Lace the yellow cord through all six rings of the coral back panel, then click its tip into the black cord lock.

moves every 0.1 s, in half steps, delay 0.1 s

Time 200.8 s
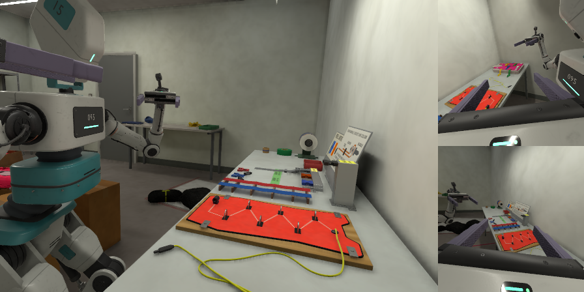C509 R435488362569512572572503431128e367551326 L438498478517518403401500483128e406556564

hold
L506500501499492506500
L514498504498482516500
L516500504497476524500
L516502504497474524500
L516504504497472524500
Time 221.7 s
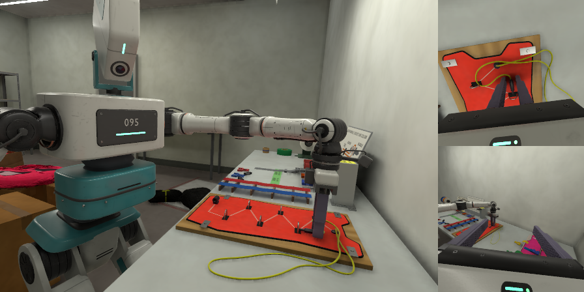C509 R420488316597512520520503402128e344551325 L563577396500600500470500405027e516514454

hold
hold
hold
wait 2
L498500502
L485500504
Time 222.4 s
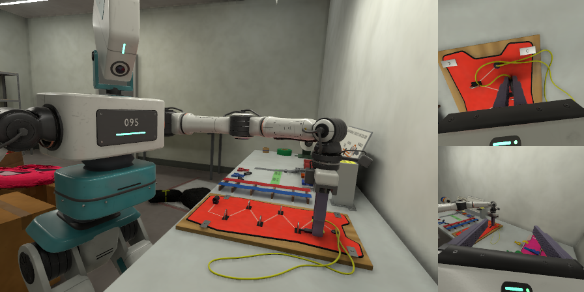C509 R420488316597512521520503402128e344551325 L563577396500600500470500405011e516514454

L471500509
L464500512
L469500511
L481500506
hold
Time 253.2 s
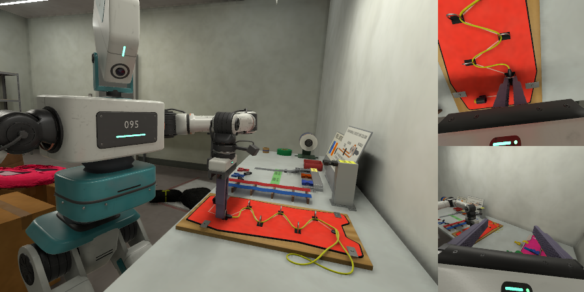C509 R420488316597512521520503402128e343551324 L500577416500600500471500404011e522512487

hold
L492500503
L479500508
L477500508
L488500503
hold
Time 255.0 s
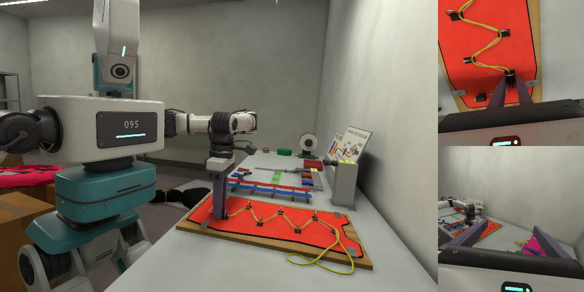C509 R420488316597512521520503402128e343551324 L500577416500600500471500404027e522513488

hold
hold
hold
L500500500500500500473
hold
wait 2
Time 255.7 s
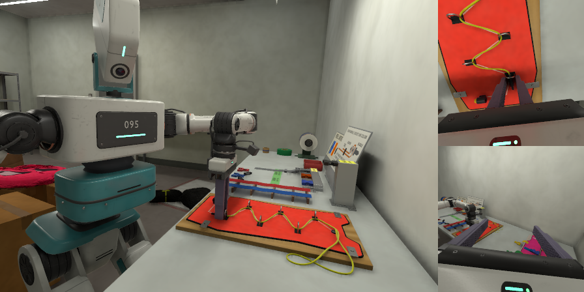C509 R420488316597512521520503402128e343551324 L500577416500600500471500404027e522513488

hold
hold
L498500500500502500500
L485496504500504500500
L473494511500508500500
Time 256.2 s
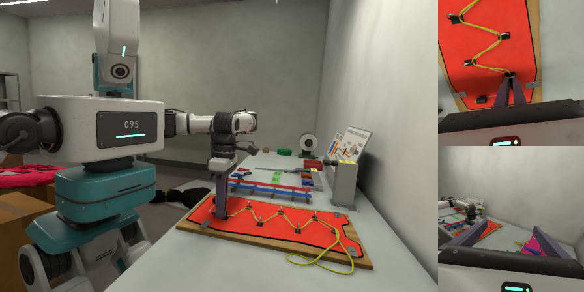C509 R420488316597512521520503402128e343551324 L500577416500600500470500405011e522513488

L476494514500518500500
L487498513500530500500
L493500511500536500500e499494508
L497500510502536502500
L497498510502536502500
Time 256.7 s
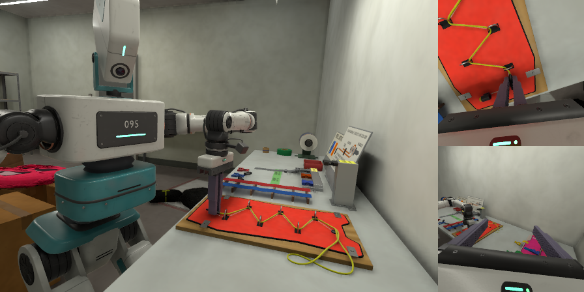C509 R420488316597512521520503402128e343551324 L495576419500600500448500415011e522512489

L497500510500536500500
L497500512498536500500
L499498512500536500500
L499498510500536500500
L497500510500536500500
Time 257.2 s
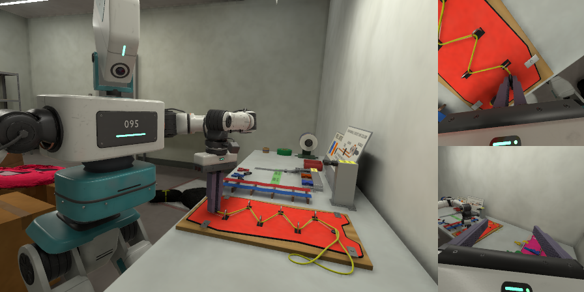C509 R420488316597512521520503402128e343551324 L495576422500600500422500437011e522512492

L497500510500536500500
L497498510500538500500
L497498510500538500500
L497500512500536500500
L499500512500536500500
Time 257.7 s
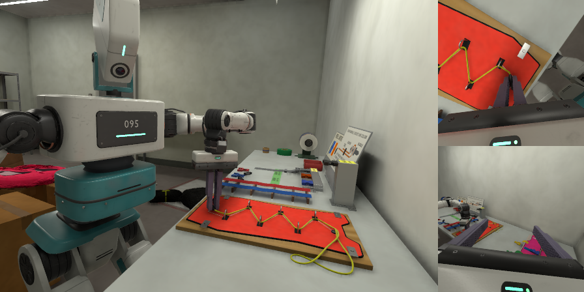C509 R420488316597512521520503402128e343551324 L494576425500600500405500469011e522513494

L499500510500536500500
L497500510502536500500
L497500512502536500500
L497498512500536502500e497496510
L497498510500536502500e498494514
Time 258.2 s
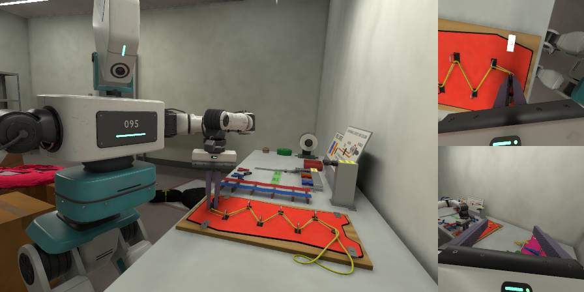C509 R420488315597512521520503402128e343551324 L493576428500600500400500503011e521514497

L499498510500536500500
L499500510500534500500
L499500506500520500500
L500500502500506500500
hold
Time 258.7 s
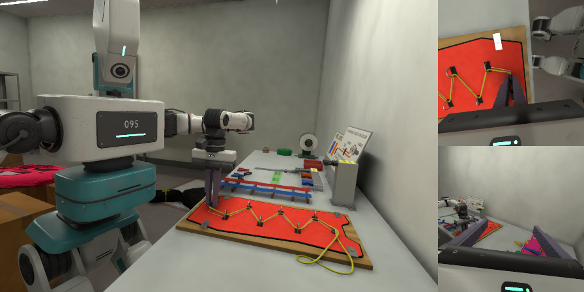C509 R420488316597512521520503402128e343551324 L493575430500600500404500529011e521514499

hold
L501500508
L502500516
L504500521
L506500521
L507502525
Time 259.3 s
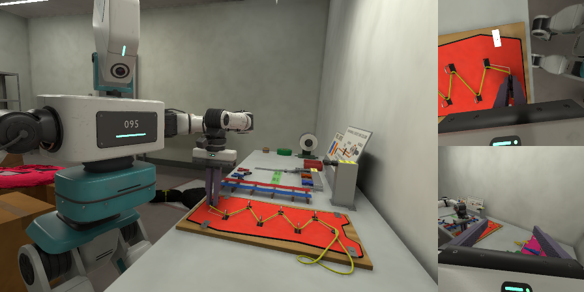C509 R420488315597512521520503402128e343551324 L493575432500600499404500529011e520514503

L507502529
L508502535
L510502537
R502498504 L510502537
hold
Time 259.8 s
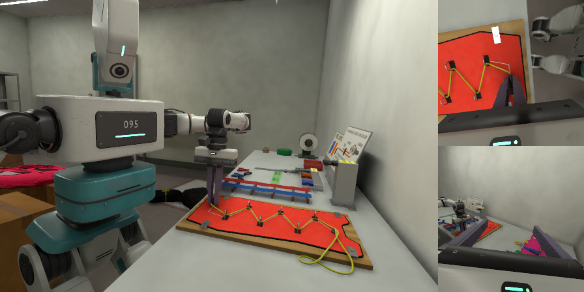C509 R419489315597511520520503402128e343551324 L494575434499600495405500530011e519515509

hold
hold
hold
L504502521
L501502510
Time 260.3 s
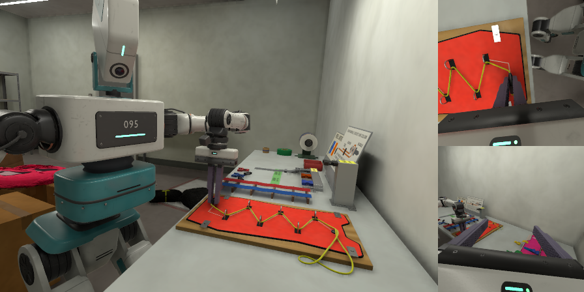C509 R420488315597511521520503402128e343551324 L494575435499600495404500530011e518515510

L500502502
L496502496
L496502496
hold
R496500498 L497500494
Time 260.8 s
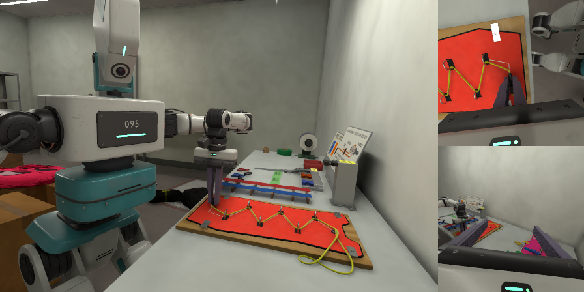C509 R420488316597512521520503402128e344551324 L494575435500600500404500529011e520514505

hold
R500500500 L496500496
L498500498
L500500500
hold
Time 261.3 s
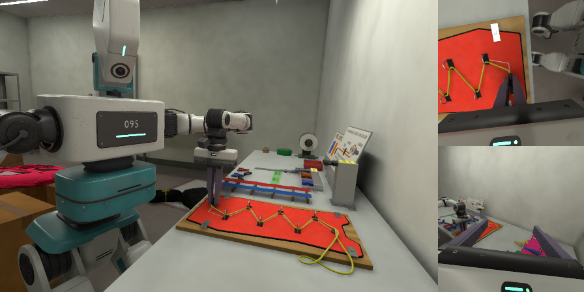C509 R420488316597512521520503402128e343551324 L494575435500600500404500529011e520514505

hold
L501500506
L505500511
L506500517
L508502521
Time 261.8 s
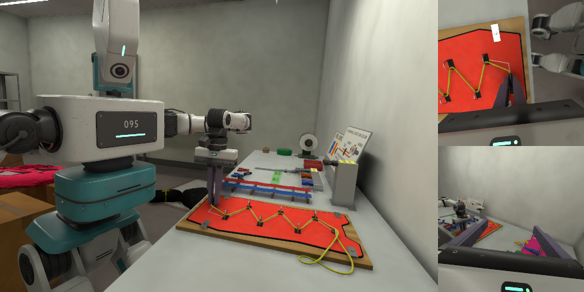C509 R420488315597511520520503402128e343551324 L494575435499600498404500529011e519515507

L508502523
R504498502 L508502523
hold
R502498504
hold
R500498504
L508502521
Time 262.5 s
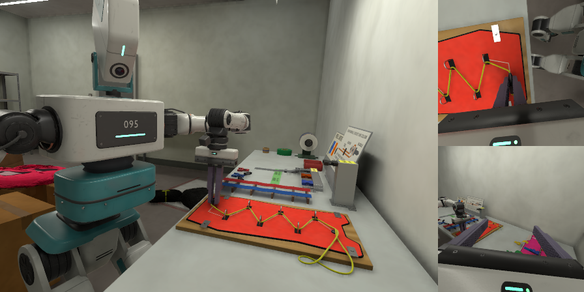C509 R420488315597512521520503402128e343551324 L494575435499600496405500530011e519515509

L506502515
L505502509
L502502504
L500502498
hold
hold
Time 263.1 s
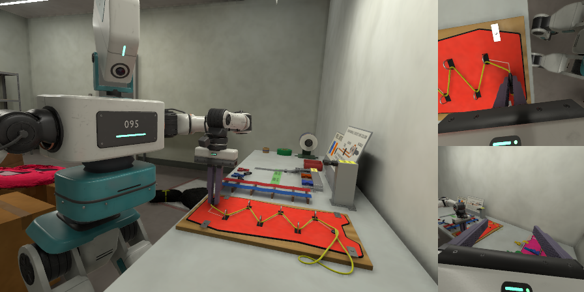C509 R420488316597512521520503402128e344551324 L494575435499600499404500529011e520515506

L500500498500500500539
hold
hold
hold
hold
hold
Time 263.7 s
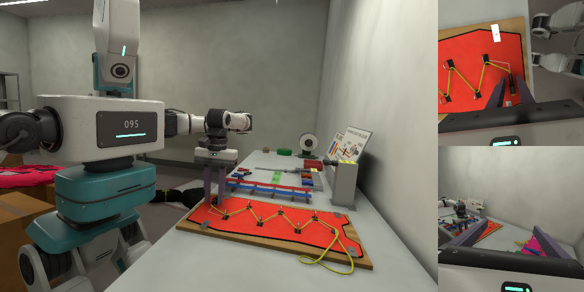C509 R420488316597512521520503402128e343551324 L494575435500600500404500529042e520515505

L500498500
L502480500
L504460498498500498500
L515444492491500489500e495468506
L526436485486500482500e494464515
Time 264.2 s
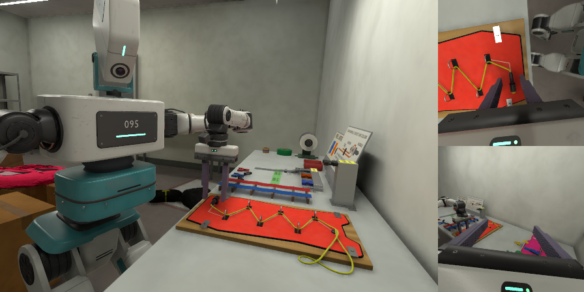C509 R420488316597512521520503402128e343551324 L495571434500600499404501529050e520513505

L534438480480500478500
L541446476477500475500
L541448476475500473500
L541450476475500473500
L536454480479500476500
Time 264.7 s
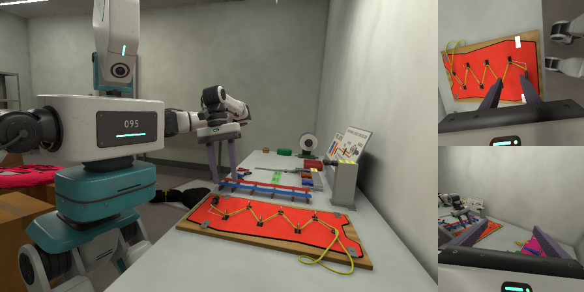C509 R420488316597512521520503402128e343551324 L504555429521596480407526527050e517506511

L528464483484500482500
L517480490491500489500
hold
L500498500
hold
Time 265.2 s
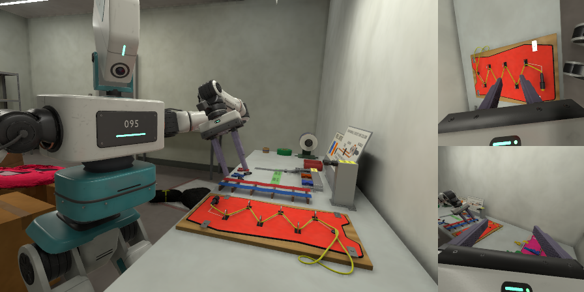C509 R420488316597512521520503402128e343551324 L510547425535588468412543522050e516505514

hold
hold
hold
hold
hold
